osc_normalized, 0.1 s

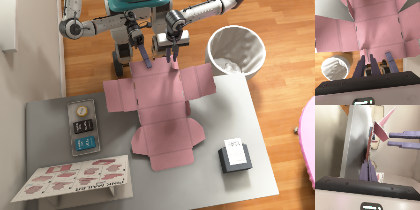R 439 -23 879, 95 22 -23, 23 0 97, 2. L 459 79 952, 8 0 -100, -3 -100 0, 19. Base. Camera 1061 -126 2083, -33 8 -94, 19 98 2

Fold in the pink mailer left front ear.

[0.000, 0.000, 0.000, 0.000, 0.000, 0.000, 1.00, 0.075, 0.018, 0.029, 0.005, -0.016, -0.151, 0.08, 0.000, 0.000, 0.000]
